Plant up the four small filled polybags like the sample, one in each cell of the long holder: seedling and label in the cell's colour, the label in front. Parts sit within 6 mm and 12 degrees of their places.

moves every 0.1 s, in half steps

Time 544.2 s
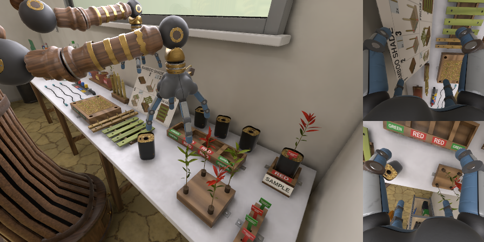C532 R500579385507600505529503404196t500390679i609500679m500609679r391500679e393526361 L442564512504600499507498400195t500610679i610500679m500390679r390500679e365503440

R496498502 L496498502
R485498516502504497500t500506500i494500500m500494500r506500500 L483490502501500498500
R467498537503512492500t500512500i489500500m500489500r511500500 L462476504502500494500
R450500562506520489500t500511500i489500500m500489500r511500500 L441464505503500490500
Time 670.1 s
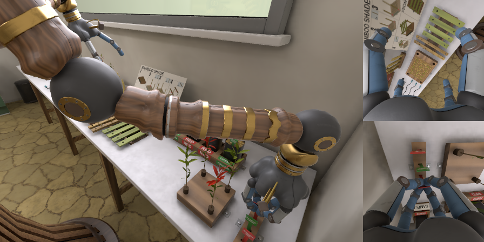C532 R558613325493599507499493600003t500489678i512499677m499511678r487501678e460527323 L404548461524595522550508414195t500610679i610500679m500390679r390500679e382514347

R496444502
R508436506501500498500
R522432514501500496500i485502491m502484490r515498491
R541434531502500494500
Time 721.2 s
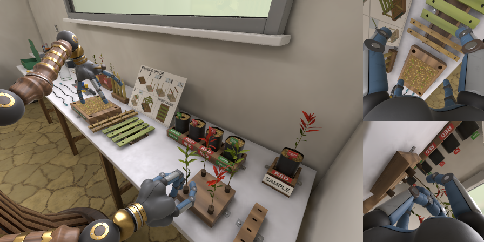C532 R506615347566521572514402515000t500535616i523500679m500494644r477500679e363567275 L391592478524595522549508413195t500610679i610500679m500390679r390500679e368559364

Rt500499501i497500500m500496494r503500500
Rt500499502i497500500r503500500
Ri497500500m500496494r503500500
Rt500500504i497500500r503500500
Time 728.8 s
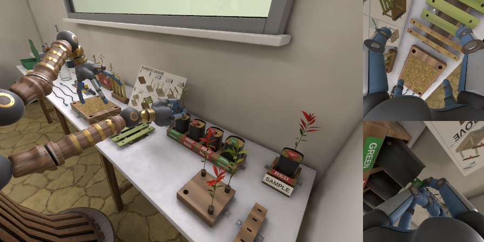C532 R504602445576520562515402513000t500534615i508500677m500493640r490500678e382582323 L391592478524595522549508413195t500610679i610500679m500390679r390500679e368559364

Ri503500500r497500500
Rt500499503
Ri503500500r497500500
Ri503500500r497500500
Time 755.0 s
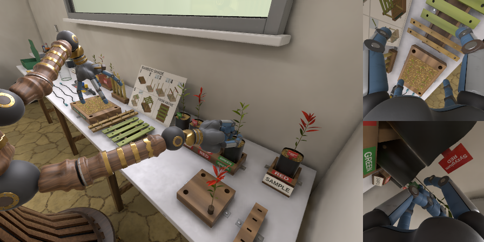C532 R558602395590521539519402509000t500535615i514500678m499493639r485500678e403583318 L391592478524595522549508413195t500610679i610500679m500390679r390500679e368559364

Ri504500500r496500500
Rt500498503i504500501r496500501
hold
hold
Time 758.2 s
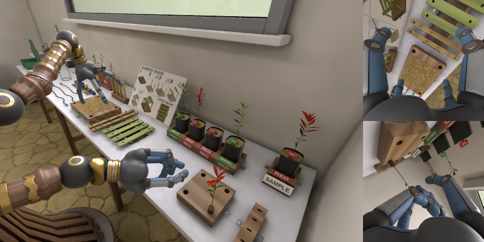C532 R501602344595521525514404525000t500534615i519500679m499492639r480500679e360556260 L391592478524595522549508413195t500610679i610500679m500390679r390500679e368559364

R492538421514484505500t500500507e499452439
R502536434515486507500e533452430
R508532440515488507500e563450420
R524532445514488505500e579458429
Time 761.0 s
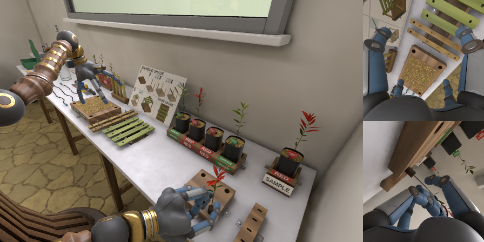C532 R524615330587521545519402510000t500534614i516500679m500493639r483500679e388552245 L391592478524595522549508413195t500610679i610500679m500390679r390500679e368559364

Ri497500500r503500500
Rt500500505i497500499m500496494r503500499
Rt500500506i496500499r504500499
Rt500500507i496500499r504500499
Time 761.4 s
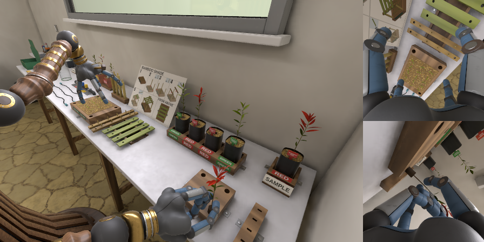C532 R524615330587521545519402510000t500535615i513500678m500493639r487500678e388552245 L391592478524595522549508413195t500610679i610500679m500390679r390500679e368559364

Rt500500507i496500499
Ri495500498r504500498
Rt500498503i495500498m500496494r505500498
Ri495499498
R497496500i495499498r504499499
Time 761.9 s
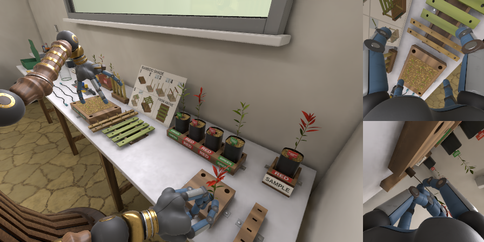C532 R524615330587521545519402510000t500534615i509500678m500493639r490500678e388552245 L391592478524595522549508413195t500610679i610500679m500390679r390500679e368559364

R497486500501500498500i494499497
R497476500t500500504i493499496r505499498e482502507
R498466499t500500505i493500496r506500497e467508517
R497462500t500500506i493500496r507500496e457516527
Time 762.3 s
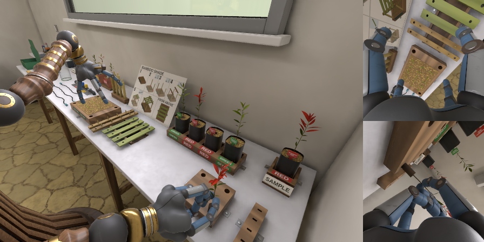C532 R525611330587521545518402509000t500534615i508499677m500493639r489499679e383553247 L391592478524595522549508413195t500610679i610500679m500390679r390500679e368559364

R496466505500500500500e451526541
R497468508e449534557
R498468513e446540574
R501466516e448546591
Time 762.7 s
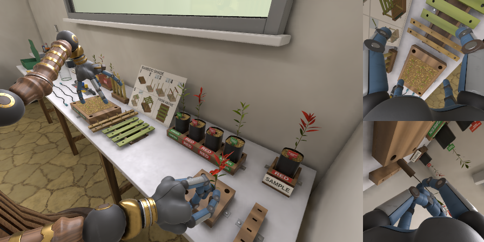C532 R524604331587521545518402509000t500535615i508499677m500494640r490499678e371561260 L391592478524594522549508413195t500610679i610500679m500390679r390500679e368559364

R503464525e458546601
R503456535e472540597
R506452545e485536589
R509446564500496500500
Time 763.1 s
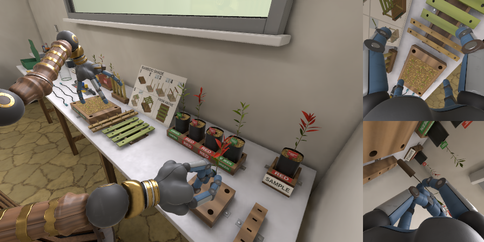C532 R526595339587521545518402510000t500535615i508499677m500493640r490499678e364570281 L391592478524595522549508413195t500610679i610500679m500390679r390500679e368559364

R511440581500494500500
R515440589500490500500
R515444592500486500500
R515450597500484500500e551522532
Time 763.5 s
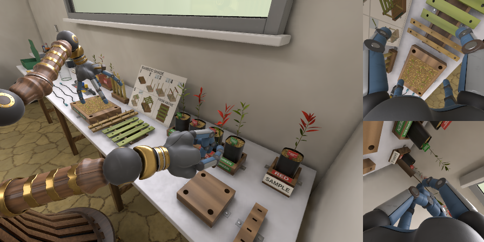C532 R529583358584521551518402511000t500535615i508499677m500494640r490499678e369577297 L391592478524595522549508413195t500610679i610500679m500390679r390500679e368559364

R515456597500484500500
R515460599500484500500
R516464601500484500500
R518472602500484500500
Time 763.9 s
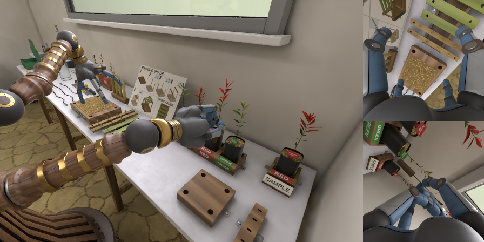C532 R533575380577521560516402513000t500535615i508499677m500494640r490499678e382581305 L391592478524594522549508413195t500610679i610500679m500390679r390500679e368559364

R518480602500484500500
R520488603500484500500
R519496597500484500500
R517508581500486500500
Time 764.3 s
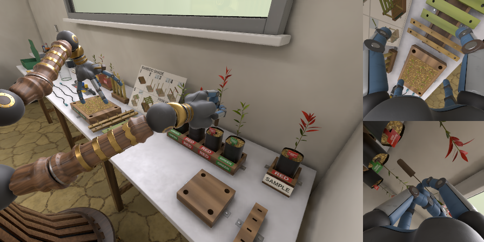C532 R538573403569521569515402515000t500535615i508499677m500493639r490499678e395583315 L391592478524595522549508413195t500610679i610500679m500390679r390500679e368559364

R512518557500490500500
R504522531
R498518509
R496510499
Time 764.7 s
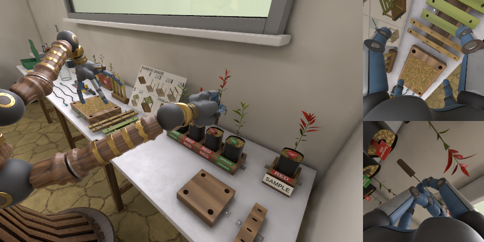C532 R540577411566521572514402516000t500535615i508499677m500494640r490499678e400584319 L391592478524595522549508413195t500610679i610500679m500390679r390500679e368559364

hold
hold
R499510502
R499522502
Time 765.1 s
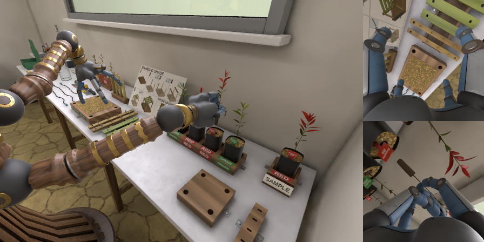C532 R540579411566521572514402516000t500535615i508499677m499493639r490499678e399584319 L391592478524595522549508413195t500610679i610500679m500390679r390500679e368559364

R498530503
R498532503501500498500
R497532500
R497526498
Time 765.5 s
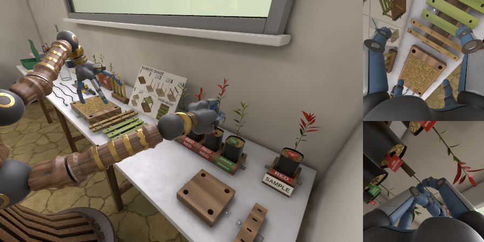C532 R540586412566520572514402515000t500535615i508499677m499494640r490499678e399584318 L391592478524595522549508413195t500610679i610500679m500390679r390500679e368559364

R496518499
R497512500
R497514500
R497516500
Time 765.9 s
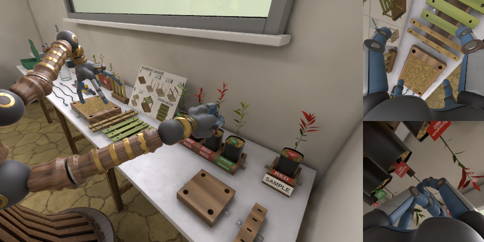C532 R540590412566520572514402515000t500535615i508499677m499493640r490499678e398584318 L391592478524595522549508413195t500610679i610500679m500390679r390500679e368559364

R497522500
R497528500
R496532499
R496530499
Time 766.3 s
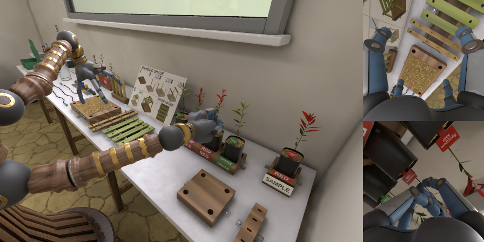C532 R540596412566520572514402515000t500535615i508499677m499494640r490499678e398584317 L391592478524595522549508413195t500610679i610500679m500390679r390500679e368559364

R497524500
R497518500
R498512499
R498506499
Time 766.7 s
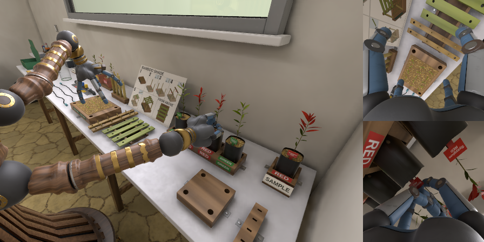C532 R540601412566520572514402515000t500535615i508499677m499494640r490499678e398584317 L391592478524595522549508413195t500610679i610500679m500390679r390500679e368559364

hold
hold
hold
Ri503500501r497500501
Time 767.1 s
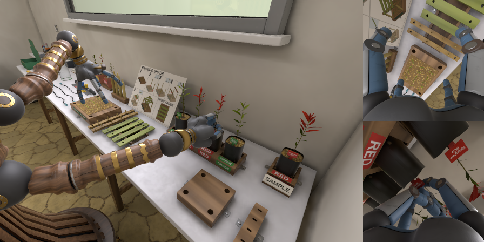C532 R540602412566520572514402515000t500535615i508499677m499494640r490499678e398584317 L391592478524595522549508413195t500610679i610500679m500390679r390500679e368559364

Rt500498503
Ri503500500r497500500
Ri503500500r497500500
Ri503500500r497500500
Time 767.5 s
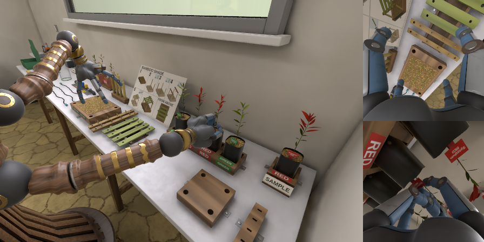C532 R540602412566520572514402515000t500534614i511499678m499493639r487499679e398584317 L391592478524595522549508413195t500610679i610500679m500390679r390500679e368559364

Rt500500504i503501500r497501500
Rt500500505i503501500r497501500
Rt500500506i503501500r497501500
Rt500500506i504500500r497500500
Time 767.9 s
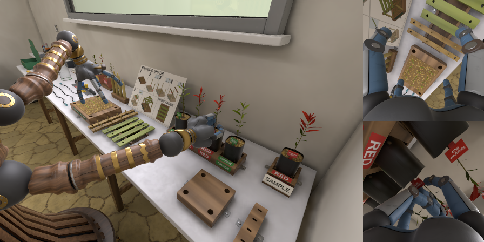C532 R540602412566520572514402515000t500535615i515500678m499493639r483500679e398584317 L391592478524595522549508413195t500610679i610500679m500390679r390500679e368559364

Rt500500507i504500501r497500500
Ri504500501
Rt500498503i503500501
R494498498t500499505m501492489
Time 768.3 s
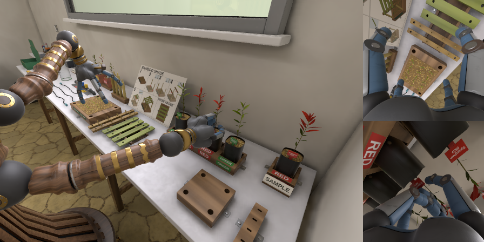C532 R540602412566521572514402515000t500535615i519500678m499494640r480500679e398584317 L391592478524595522549508413195t500610679i610500679m500390679r390500679e368559364

R486492489
R475484476t500500506m500492489
R465478463t500500507
R457474457e463494459
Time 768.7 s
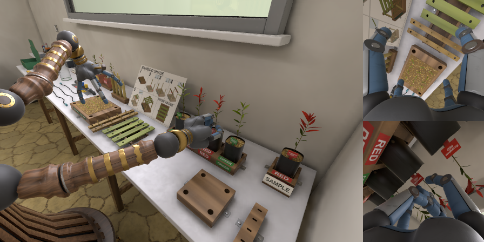C532 R536599407566521572514402515000t500535615i520500679m499493639r480500679e393583313 L391592478524595522549508413195t500610679i610500679m500390679r390500679e368559364

R454472455
R454466455t500499507
R455456453
R456448456t500499505
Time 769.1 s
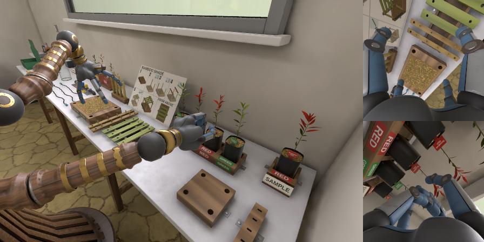C532 R526592397566521572514402515000t500535615i520500679m499493640r480500679e383581304 L391592478524595522549508413195t500610679i610500679m500390679r390500679e368559364

R462452461
R472464471
R485480486t500499506
R495492496
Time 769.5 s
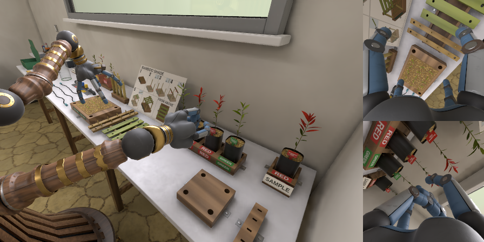C532 R520585390566521572514402516000t500535615i520500679m499493639r480500679e377579300 L391592478524594522549508413195t500610679i610500679m500390679r390500679e368559364

Rt500500507
Rm501492488
Rt500486532i502500500m501502514r498500500
Rt500446560i507500500m500527537r493500500
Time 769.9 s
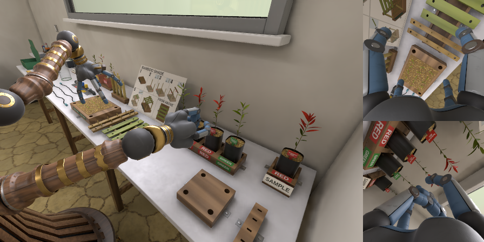C532 R520584390566521572514402515000t500534617i520500679m500493643r480500679e377579300 L391592478524595522549508413195t500610679i610500679m500390679r390500679e368559364

Rt500438560i513500500m500534534r487500500
Rt500440549i517500500m500525515r483500500
Rt500458518i518500501m500521505r482500501
Rt500476504i519500500m500521503r481500500
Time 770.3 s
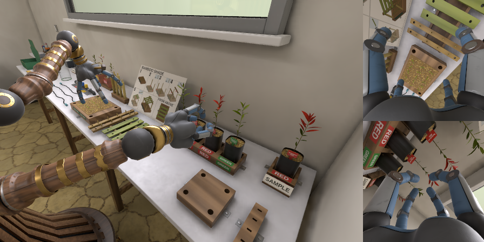C532 R520584390566521572514402515041t500468678i536500679m500528676r464500679e377579300 L391592478524595522549508413195t500610679i610500679m500390679r390500679e368559364

Rt500480501i519500500m500522503r481500500
Rt500479500i519500500m500522501r481500500
Rt500479499i519500500m500524500r481500500
Rt500481499i518500500m500524500r482500500
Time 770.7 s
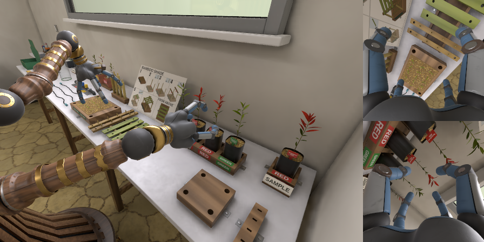C532 R520584390566521572514402515096t500440680i559500679m500556679r441500679e377579300 L391592478524595522549508413195t500610679i610500679m500390679r390500679e368559364

Rt500482499i518500500m500522500r482500500
Rt500483500i518500500m500520500r482500500
Rt500484500i519500500m500519500r481500500
Rt500484500i519500500m500518500r481500500
